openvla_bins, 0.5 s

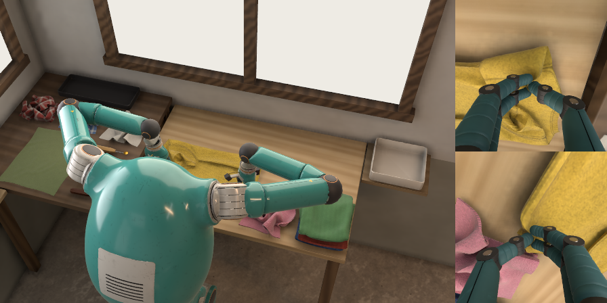R 65 152 2005, -4 63 78, -30 -75 59, 0, tips 0 -5 142, 12 6 144, -12 7 144. L -254 79 2057, 8 67 73, -95 -17 27, 0, tips 0 5 142, 12 -6 145, -12 -6 145. Base. Camera 2407, -2 -66 -75

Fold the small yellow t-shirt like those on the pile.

129 123 128 123 152 159 0 128 128 128 128 128 128 128 128 128 134 106 121 125 129 132 1 128 128 128 128 128 128 128 128 128 128 128 128
